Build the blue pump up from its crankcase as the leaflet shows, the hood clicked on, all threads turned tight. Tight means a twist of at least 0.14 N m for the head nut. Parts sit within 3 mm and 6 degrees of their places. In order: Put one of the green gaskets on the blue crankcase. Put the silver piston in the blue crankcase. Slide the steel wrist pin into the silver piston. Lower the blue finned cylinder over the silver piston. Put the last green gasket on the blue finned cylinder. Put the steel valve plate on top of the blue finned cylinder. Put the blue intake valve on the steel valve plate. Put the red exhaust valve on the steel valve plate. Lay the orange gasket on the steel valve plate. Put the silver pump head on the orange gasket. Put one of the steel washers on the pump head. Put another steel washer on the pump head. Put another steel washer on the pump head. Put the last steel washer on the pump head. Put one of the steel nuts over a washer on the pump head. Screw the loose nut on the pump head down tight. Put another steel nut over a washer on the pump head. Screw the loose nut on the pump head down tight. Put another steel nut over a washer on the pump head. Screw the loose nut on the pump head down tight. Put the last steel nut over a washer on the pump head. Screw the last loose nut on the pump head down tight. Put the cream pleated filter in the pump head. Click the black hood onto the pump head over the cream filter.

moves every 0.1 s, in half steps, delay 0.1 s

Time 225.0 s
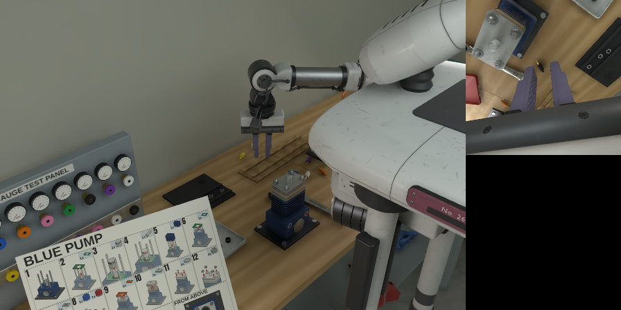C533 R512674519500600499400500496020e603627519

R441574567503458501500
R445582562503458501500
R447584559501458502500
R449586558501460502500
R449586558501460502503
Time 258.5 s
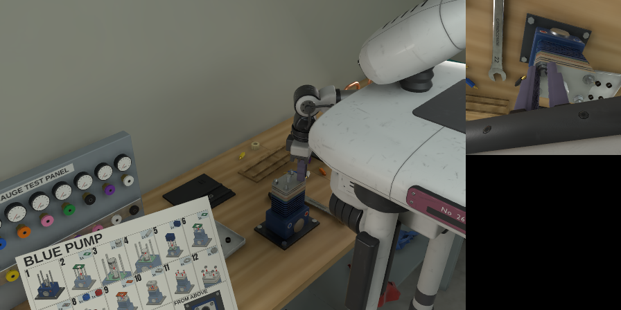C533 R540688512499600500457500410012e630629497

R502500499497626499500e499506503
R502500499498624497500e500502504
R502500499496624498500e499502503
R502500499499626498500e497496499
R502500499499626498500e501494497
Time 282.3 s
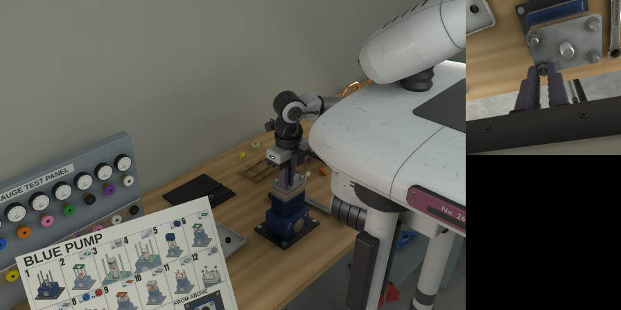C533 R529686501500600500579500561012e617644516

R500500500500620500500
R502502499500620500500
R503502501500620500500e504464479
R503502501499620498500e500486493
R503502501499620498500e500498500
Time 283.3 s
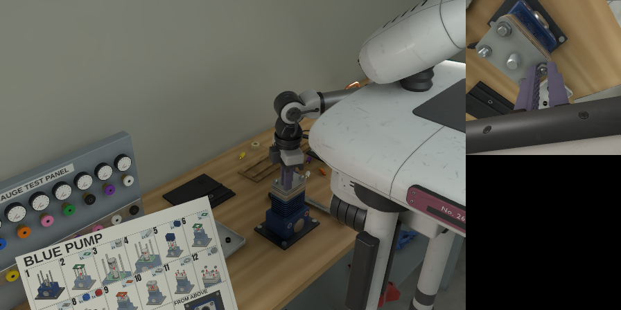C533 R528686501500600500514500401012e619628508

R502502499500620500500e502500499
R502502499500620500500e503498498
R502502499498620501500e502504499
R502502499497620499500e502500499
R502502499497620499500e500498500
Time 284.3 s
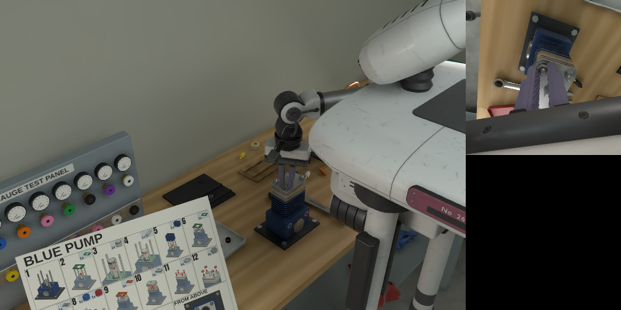C533 R528686501500600500407500537012e619627508

Re500500500
hold
R499500498500492500500
R500498500500452500500
R500498500500406500500
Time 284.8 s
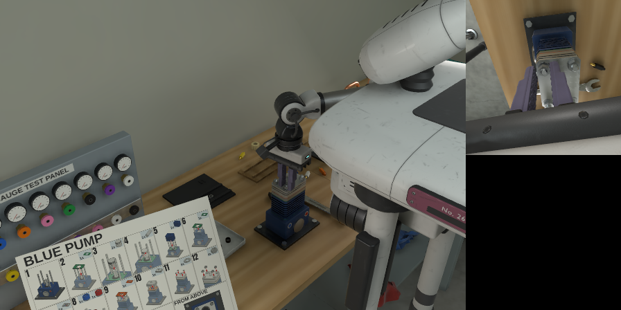C533 R529687501500600500423500564018e619627508

R498500501500380500500e488572538
R498502501500374500500
R500502500500374500500
R500500500502374499500e492534517
R500500500502376499500e495512508
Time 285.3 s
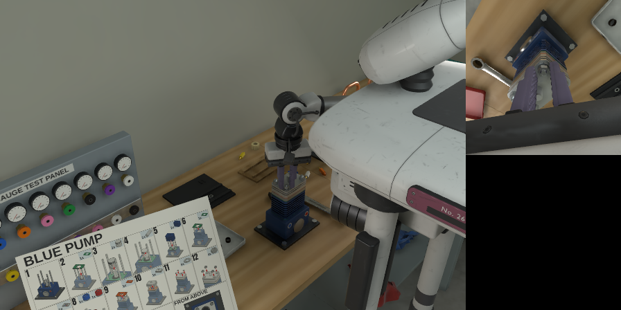C533 R529687501500600500403500474018e617643515

R500500500502376499500e499502503
R500500500500374500500e503496498
R500500500500374500500e504488495
R500500500500374500500e500500500
R500500500500374500500e500502500
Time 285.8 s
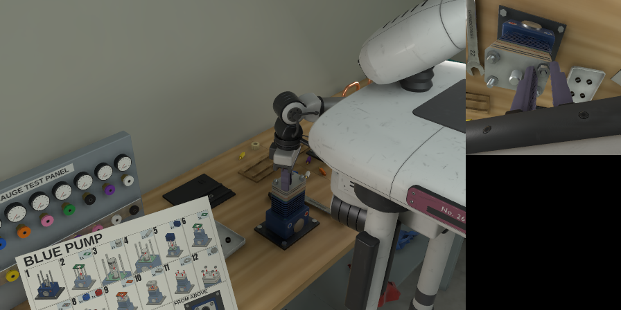C533 R529687501500600500478500402018e617643516

R500500500500374500500e502500499
R500500500500376500500e500500500
R499500498500376500500e498498501
R500500500500374500500e500500500
R500500500500374500500e500500500
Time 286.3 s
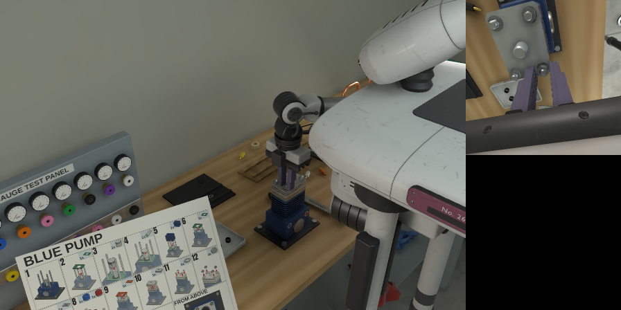C533 R528687501500600500583500444018e617644516

R500500500500374500500e498502501
R500500500500374500500e497504502
R500500500500374500500e500500500
R500500500500376500500e503502501
R500500500500376500500e499506503
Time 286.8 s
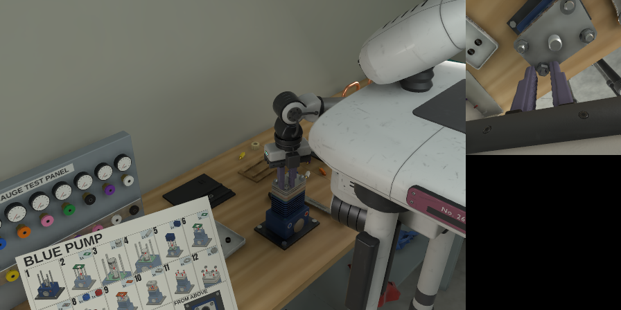C533 R529687501500600500592500538018e617644516

R500500500500374500500e501504502
R500500500501382502491e497510502
R500500500500422500500
R500500500500468500500
hold
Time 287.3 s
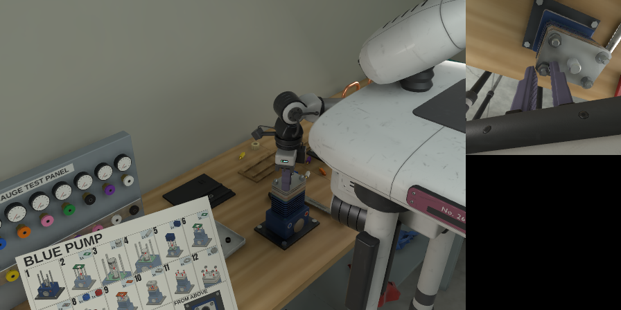C533 R529687501500600500520500598018e616647517

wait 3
R500500500500500500497
R500500500500500500497
R500500500500500500497
R500500500500500500497
R500500500500500500505
hold
hold
R500500500500548500500
R500500500500596500500e513442475
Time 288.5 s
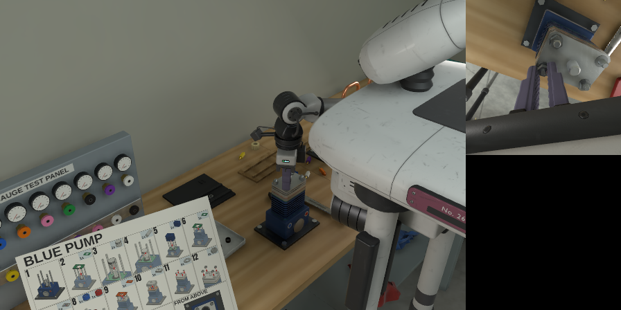C533 R529687501500600500520500598012e616647517

R502500499500624500500
R502500499500626500500
R502500499500626500500e507428463
R502500499499624498500e505454478
R502500499499624498500e501480490
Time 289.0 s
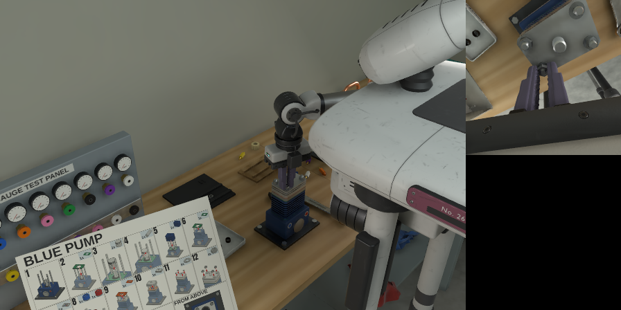C533 R528687501500600501595500531012e619631510

R502500499498626501500e500496496
R502500499500626500500e502500499
R502500499500626500500e501504502
R502500499500624500500e502498499
R502500499498626501500e501498497
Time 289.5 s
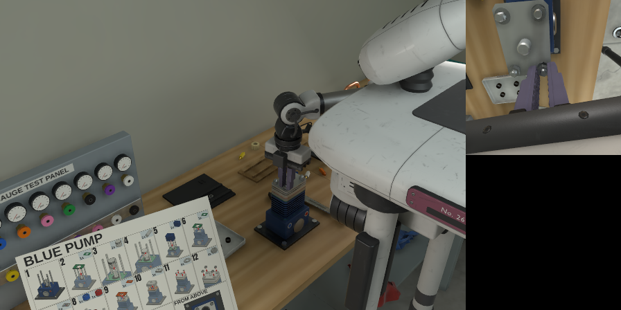C533 R528687501500600501571500430012e619629509

R502500499498626501500e501506502
R502500499497626499500e500502500
R502500499499624498500e500496500
R502500499499626498500e499502503
R502500499500626500500e501504502
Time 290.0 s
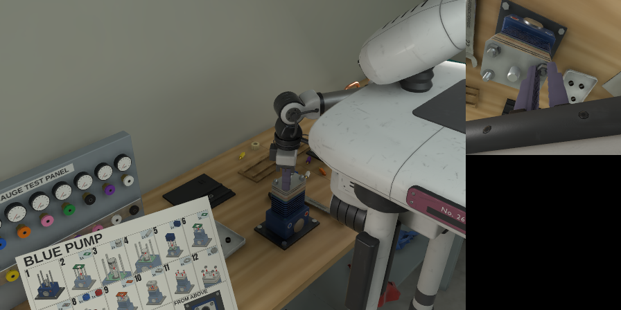C533 R528687501500600500471500404012e619628508

R502500499500620500500e501496497
R502500499500592500500e501490494
R502500499499562498500e499506506
R502500499499546498500e500512507
R502500499498542501500
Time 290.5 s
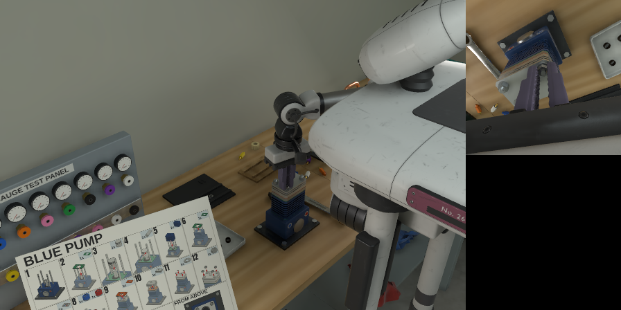C533 R528687501500600501411500455012e619628508

R502500499500542500500
R502500499500546500500e500500500
R502500499499572498500e500504504
R502500499497602499500e500506504
R502500499497622499500e498502501
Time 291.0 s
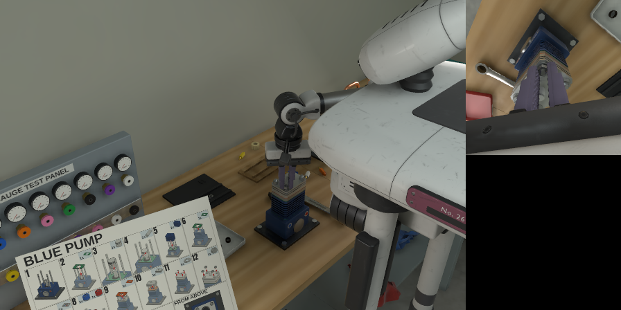C533 R528687501500600500400500504012e619628508

R502500499500618500510e501496497
R502500499500576500506
R502500499500532500500
hold
hold
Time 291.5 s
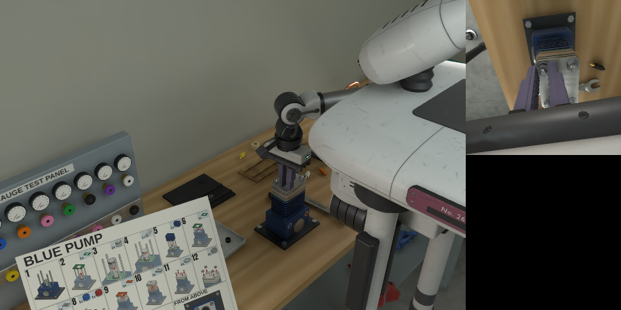C533 R529687501500600501424499565021e619627507

hold
R500500500500490500500
R500500500500450500500
R500500500500406500500
R498500501500382500500
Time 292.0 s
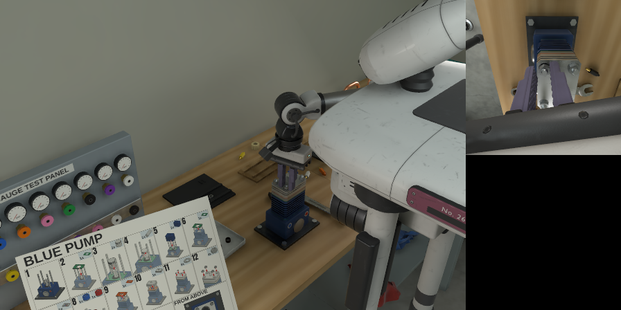C533 R529687501500600500412500547018e620629508

R498500501502376499500e485572537
R499500498502374499500
R499502498500374500500e488540519
R500500500500376500500e498508504
R500500500502376499500e499502503
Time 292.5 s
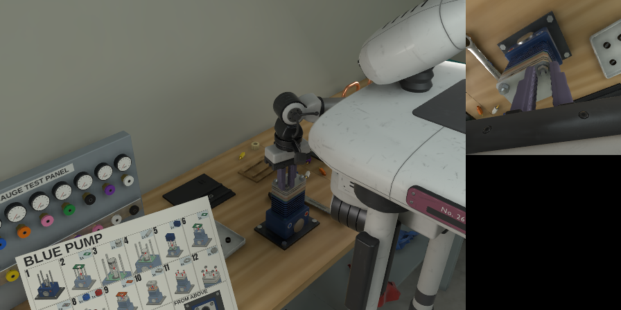C533 R529687501500600500417500445018e617644516

R500500500502374499500e501500502
R500502500500374500500e502500499
R500500500500374500500e503498498
R500500500500374500500e502498499
R500500500500374500500e498502501
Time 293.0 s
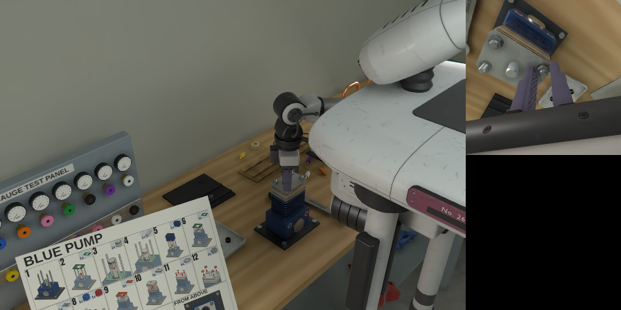C533 R529687501500600500511500401018e617644516

R500500500500376500500e500500500
R500500500500374500500e498502501
R500500500500374500500e497504502
R500500500500374500500e502498499
R500500500500376500500e501504502
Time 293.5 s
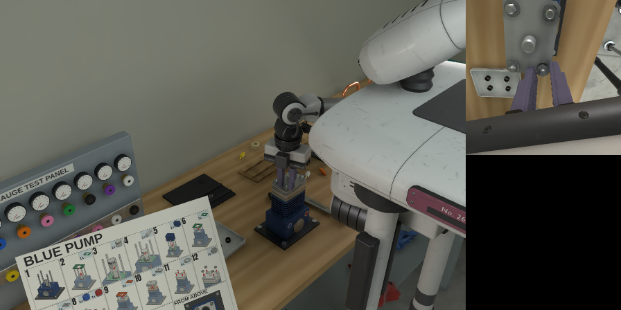C533 R529687501500600500593500464018e617645516

R500500500500376500500e501504502
R500500500500374500500e499494498
R500500500500374500500e500500500
R500500500501374502500e499500498
R500500500501374502500
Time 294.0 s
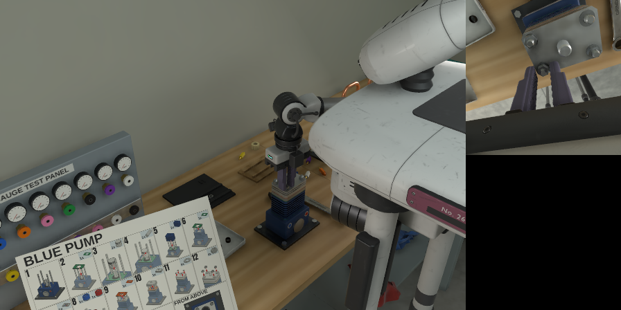C533 R529687500500600500575500566018e617644516

R500500500502382499491e487538517
R500500500500424500500
R500500500500468500500
hold
hold
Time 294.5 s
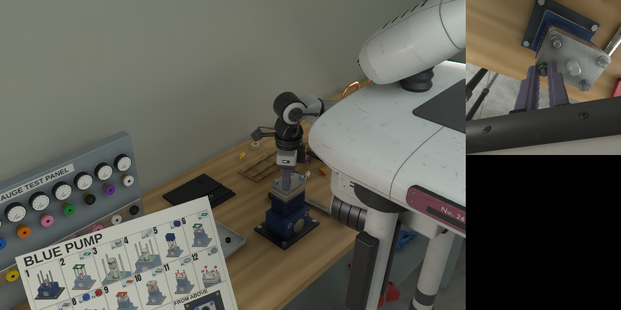C533 R529687501500600500518500598013e615651519

hold
R500500500500500500497
R500500500500500500497
R500500500500500500497
R500500500500502500497
R500500500500502500497
R500500500500500500505
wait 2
R500500500500548500500
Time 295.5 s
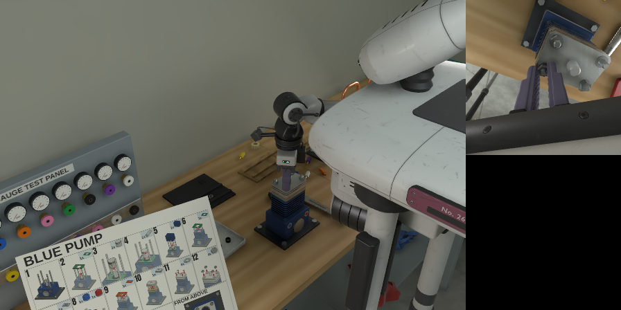C533 R529687501500600500518500598012e615651519

R500500500499598498500
R500500500499624498500e515430474
R500500500500624500500
R502500499500624500500e516426464
R502500499500626500500
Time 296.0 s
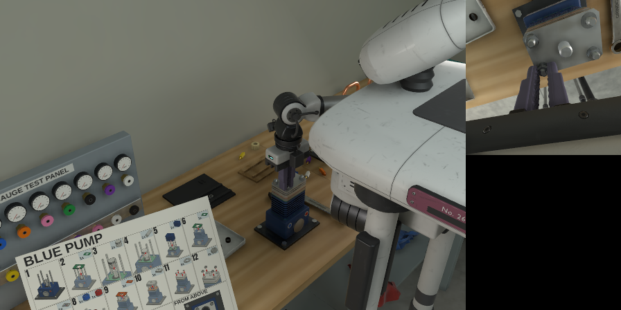C533 R529687501500600500586500551012e618639514

R502500499500626500500e507444470
R502500499500626500500e503468482
R502500499500624500500e501492494
R502500499498620501500e500502500
R502500499498592501500e500512504
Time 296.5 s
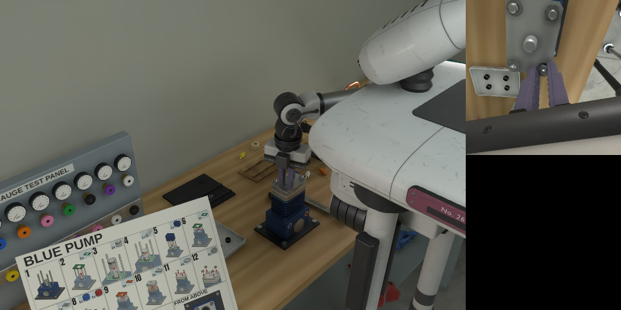C533 R528687501500600501585500447012e619628508

R502500499500564500500
R502500499499546498500
R502500499499542498500e502496499
R502500499500540500500e500516507
R502500499500546500500
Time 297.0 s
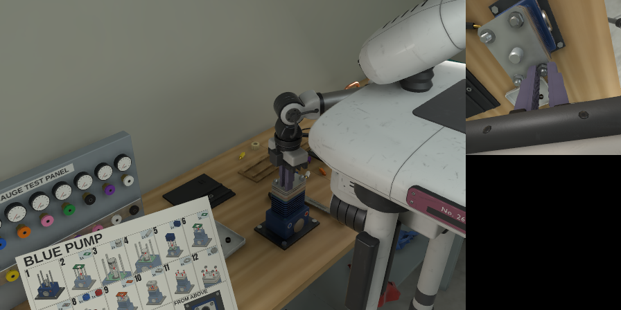C533 R528687501500600500547500412012e619627508

R502500499500572500500e501504502
R502500499499602498500e501500502
R502500499499620498500e501500502
R502500499498626501500e500504500
R502500499500626500500e503504501
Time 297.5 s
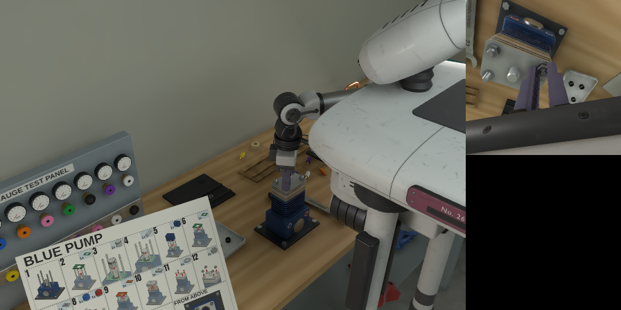C533 R528687501500600500471500404012e619628509

R502500499500626500500e501496497
R502500499499624498500e501500502
R502500499497624499500e499504503
R502500499497626499500e500500500
R502500499500626500500e502498499
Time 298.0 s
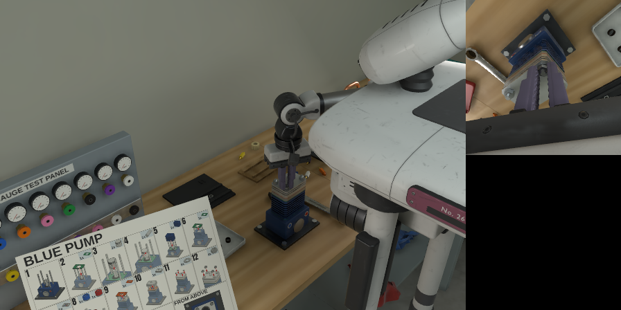C533 R528687501500600500402500481012e619628509

R502500499500626500500e501506502
R502500499500618500510e501496497
R502500499499576498506
R502500499499532498500
hold
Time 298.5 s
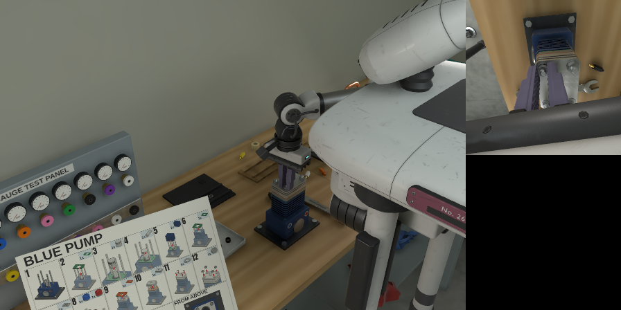C533 R528687501500600501423500564012e619627508

hold
hold
R500500500500490500500
R500500500500450500500
R500500500500406500500
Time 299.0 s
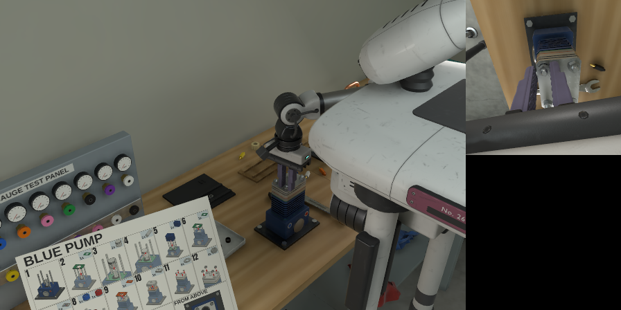C533 R529687501500600500421500561018e619627508

R498500501500382500500e494572536
R498500501500376500500
R499500498500374500500
R500500500500374500500e492536517
R500500500500374500500e496522509
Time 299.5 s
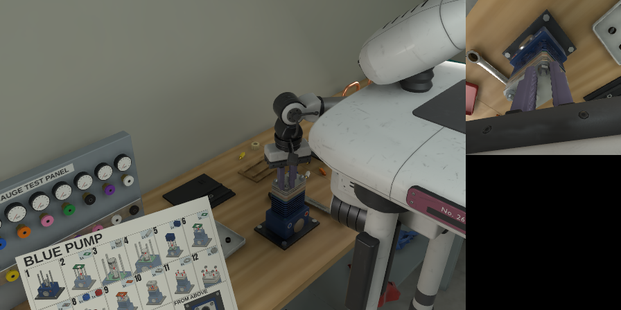C533 R529687501500600500407500464018e617642515

R500500500500376500500e499504503
R500500500501376502500e500494496
R500500500501374502500e499500498
R502502499500374500500e500502500
R500500500500374500500e499494498
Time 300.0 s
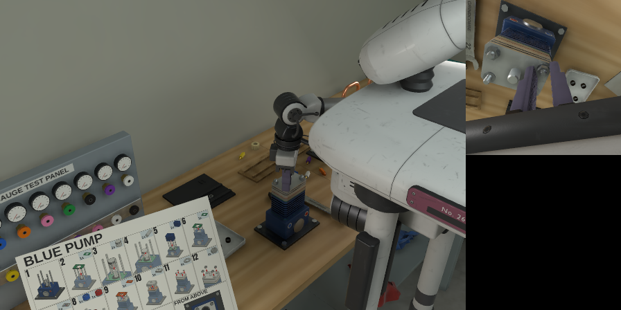C533 R529687501500600500489500401018e617644516

R500500500500376500500e498502501
R500500500501374502500e502504499
R500500500501374502500e499500498
R500500500502374499500e498496501
R500500500502374499500e498498501
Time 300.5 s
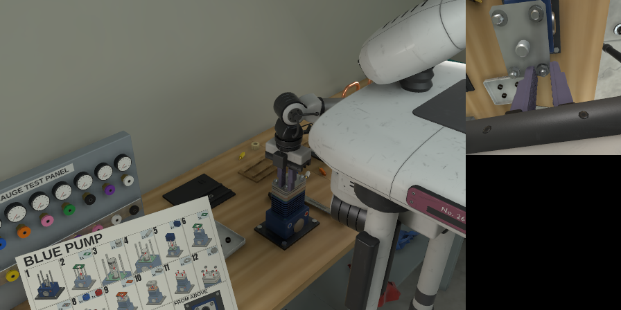C533 R529687501500600500583500444018e617644516

R500500500500374500500e500502500
R500500500500376500500e502500499
R500500500500376500500e500500500
R500500500500374500500e498510504
R500500500500374500500e498502501
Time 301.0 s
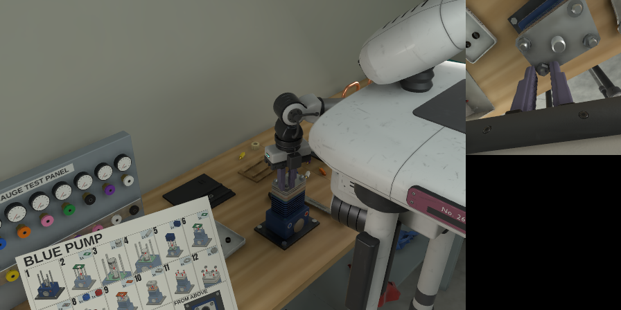C533 R529687501500600500588500548018e617644516

R500500500500374500500e494514506
R500500500502382499491
R498500501500424500500
R498500501500468500500
R500500500
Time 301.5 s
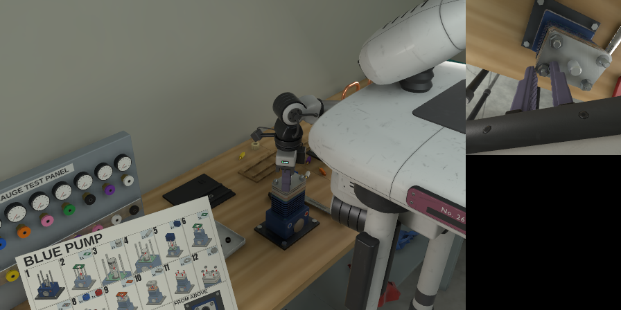C533 R529687501500600500519500598018e615650519

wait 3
R502500499500500500497
R502500499500500500497
R502500499500500500497
R502500499500500500497
R502500499500500500497
R502500499500500500505
hold
hold
R502500499500548500500e507470489
R502500499499598498500
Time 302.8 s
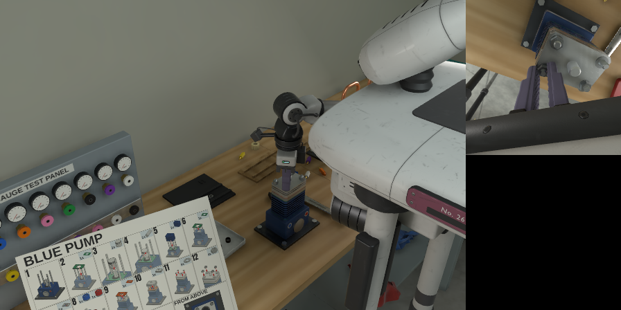C533 R529687501500600500518500598012e615651519

R502500499499624498500
R502500499499626498500e516426469
R502500499500626500500
R502500499500626500500
R502500499498626501500e506456475
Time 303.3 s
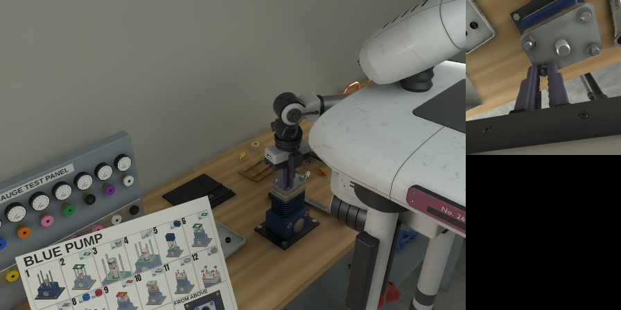C533 R528687501500600500591500541012e618635512

R502500499498626501500e502476485
R502500499497626499500e501492494
R502500499499626498500e499502503
R502500499500626500500e499504503
R502500499500626500500e501496497
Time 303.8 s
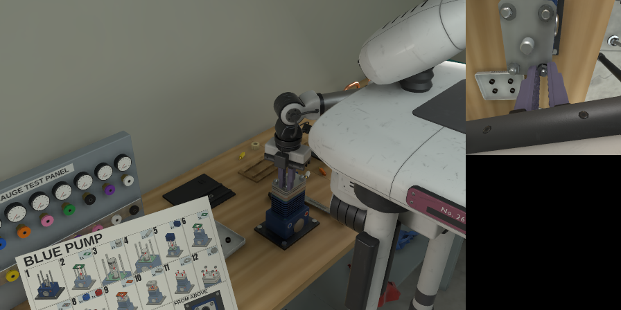C533 R528687501500600500579500438012e619629509

R502500499500626500500e501494497
R502500499498626501500e499494494
R502502499498626501500e500496496
R502502499497628499500e500502500
R502502499499626498500e498504504
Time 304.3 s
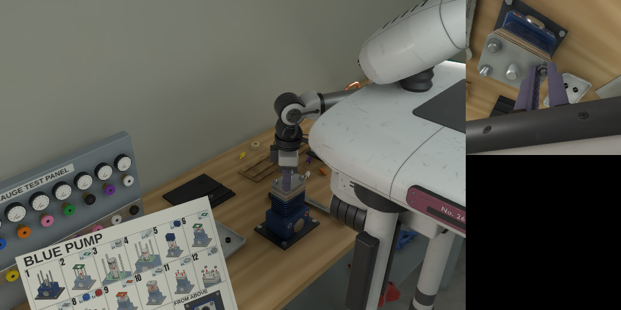C533 R528687501499600500482500402012e619628508

R502502499499626498500e498498501
R502502499499626498500e501500502
R502502499499626498500e500504504
R502502499498626501500e501500497
R502502499500626500500e502498499
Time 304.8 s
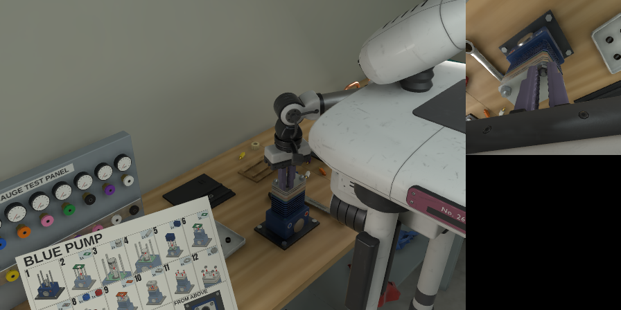C533 R528687501500600500404500471012e619628508

R502502499499626498500e499504503
R502502499497616499510e499496498
R502500499497576499506
R502500499500532500500
hold
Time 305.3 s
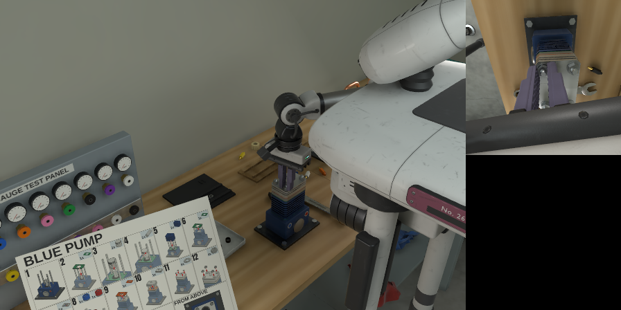C533 R528687501500600500422500563012e619626508

R500500500500492500500
R500500500500452500500
R500500500500406500500e495558529
R500500500500380500500
R498500501502376499500
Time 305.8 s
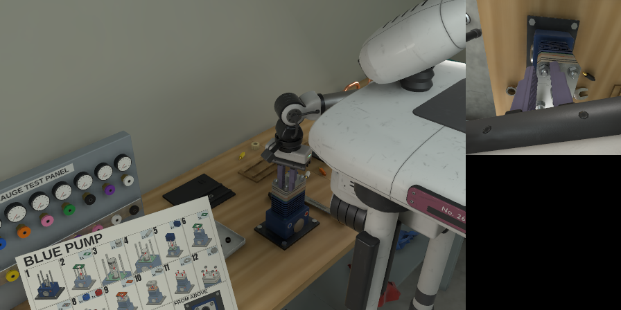C533 R529687500500600500408500538018e619631510

R498500501502376499500e482568535
R500502500502374499500e489550523
R500502500500374500500e495526510
R500500500500374500500e502498499
R500498500500374500500e502498499
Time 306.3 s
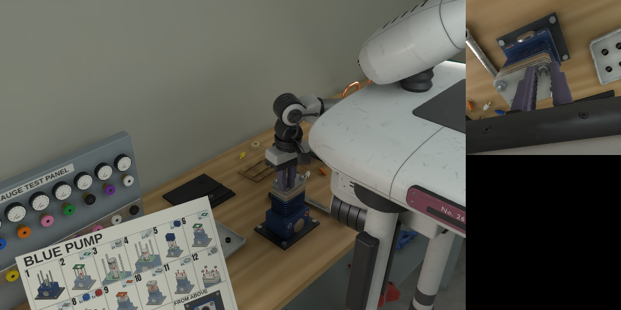C533 R529688501500600500423500436018e617645516

R500500500500374500500e498502501
R500500500500374500500e502496499
R500500500500376500500e500500500
R500500500500376500500e501504502
R500500500500374500500e501504502
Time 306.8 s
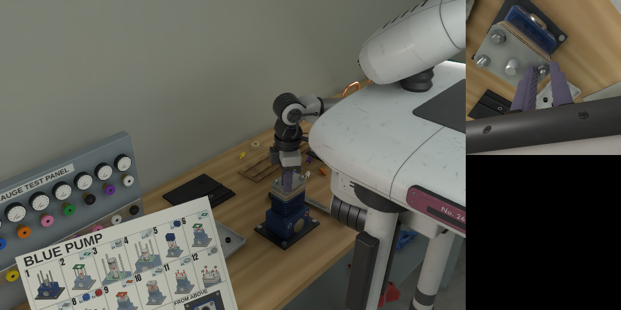C533 R529687501500600500521500402018e617644516

R500500500501374502500e499500498
R500500500501374502500e502496496
R500500500500374500500e500500500
R500500500502374499500e499504503
R500500500500376500500e499494498
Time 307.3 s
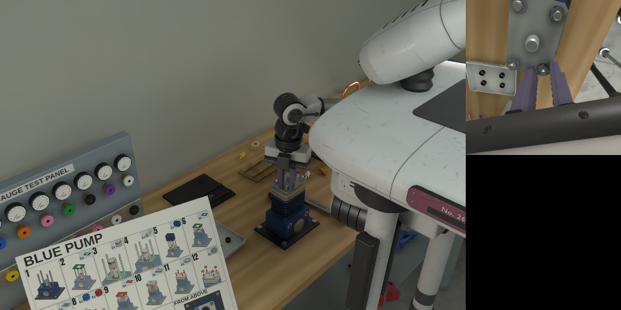C533 R529687501500600500597500474018e617645516

R500500500500376500500e500500500
R500500500500374500500e498502501
R500500500500374500500e497504502
R500500500500374500500e498508504
R500500500500382500491
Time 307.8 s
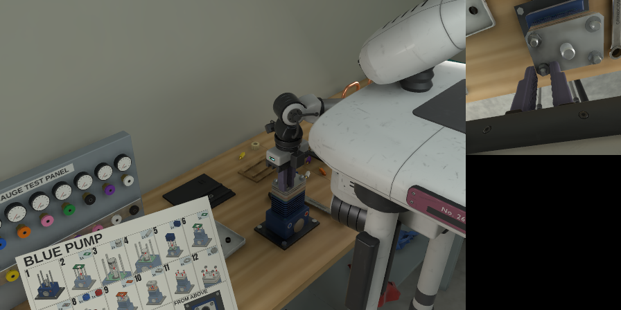C533 R529687501500600500568500574018e617645516

R500500500501422502500
hold
hold
hold
hold
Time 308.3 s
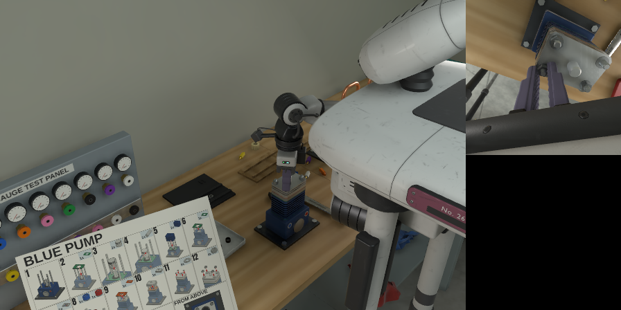C533 R529688501499600500518500598012e616650518

R500500500499500498497
R500500500499500498497
R500500500500500500497
R500500500500500500497
R499500498500500500505
hold
